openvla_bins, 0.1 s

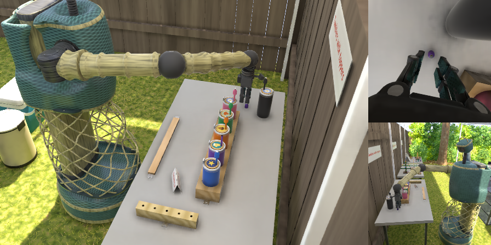R 325 -133 1886, 2 78 63, -27 61 -75, 36. Base. Camera 1147, -1 -78 -63

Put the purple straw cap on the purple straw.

128 132 131 128 128 128 81 128 128 128
